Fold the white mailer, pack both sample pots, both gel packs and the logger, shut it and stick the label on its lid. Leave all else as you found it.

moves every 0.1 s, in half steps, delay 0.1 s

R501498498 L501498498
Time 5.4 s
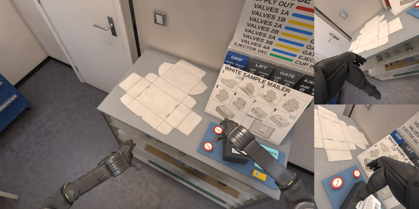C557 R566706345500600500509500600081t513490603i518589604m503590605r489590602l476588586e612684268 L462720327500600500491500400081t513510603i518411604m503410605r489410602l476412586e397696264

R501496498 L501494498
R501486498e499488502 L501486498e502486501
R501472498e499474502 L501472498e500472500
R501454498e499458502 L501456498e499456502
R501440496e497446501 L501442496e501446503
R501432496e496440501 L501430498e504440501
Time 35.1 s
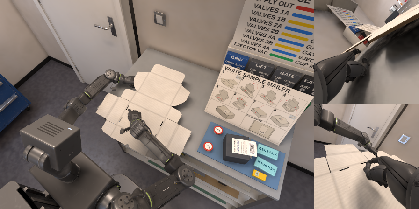C557 R452745388473593526492471595000t528565580i524593602m504533554r492532549l482531546e517731302 L458757453550586497414550504000t528434579i522380581m504466553r491468549l481468546e375727396

R500552500e493522485
R501544498
R501542498
R501542498i500499500
R501542498500500500500
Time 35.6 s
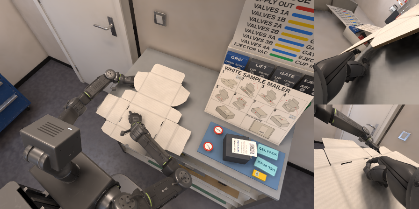C557 R452754389473592528495469595000t528565580i524595601m504533554r492532549l482531546e515736299 L458757453550586497414550504000t528434579i522380581m504466553r491468549l481468546e375727396

R501532498i500495501
Ri499494502
Rt499500500i499492503
R499516497 Li500500501
Rt499499501i498491504 Li500501502
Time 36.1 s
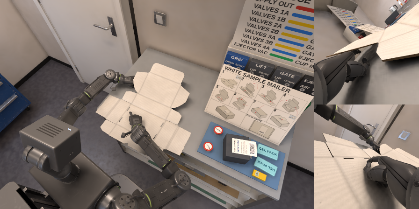C557 R452758389473591530495468594000t528566578i525597599m504534554r492532549l481531546e514738298 L458757453550586497414550504000t528434579i522380581m504466553r491468549l481468546e375727396

Li500500501
Rt499499502i498490504 L501492498
Rt499498502i498489504 L496470494502506501500
Ri498488505 L491442490502512501500i500499498
Rt499498503i498487505m501501500 L482414479501522503500
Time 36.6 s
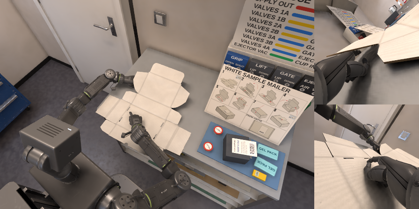C557 R452758389473591530495467594000t528566578i525597600m504534553r492532549l481531546e514738298 L457756453550586497414550505000t528434579i522380583m504466553r491468549l481468546e375727396

Rr500499499 L472396466501528504500i501495493e472454519
L463390450500534506500i501495493
L453394436501536509500e448448513
Rt498498503i498486505m499499500 L446406421501536509500i502495493e435450508
Ri498485505 L441420410503534510500e422446503
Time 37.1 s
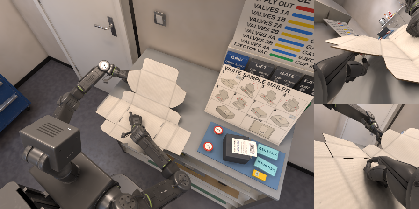C557 R452758389472591530495467594000t528566579i525597600m505534553r492531549l481531546e514738297 L451736444546588489415547522000t528434579i522379581m504466553r491468549l481468546e368719399

Rt498497503 L435438399503526516500i502496493e405448491
Ri498484505 L430452394505518521500i502496493e400450483
Ri498483505 L428472388509510529500i502496493e395450472
Ri497482505r500501500 L429488385510504531500i502496493
Ri497482505 L430500387511500534500i501499498
